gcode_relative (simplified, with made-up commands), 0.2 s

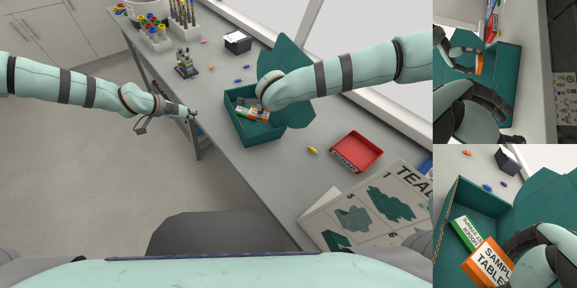R 497 -165 120, -2 0 -100, 95 -31 -2, 45, tips 12 9 104, 18 67 105, 3 66 105. L 498 99 103, 51 -10 -86, 8 99 -7, 29, tips 12 -19 105, 18 -60 105, 3 -60 105. Base. Head -1 55. Camera 104 -1 568, 51 -2 -86, -3 -100 0

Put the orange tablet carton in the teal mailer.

T1 G91 G1 X1.6 Y1.6 Z-41.4 A-0.1 B-0.2 C0.2 S30.2
T2 G91 G1 X0.2 Y0.6 Z-0.2 A0.0 B0.0 C0.0 S28.8
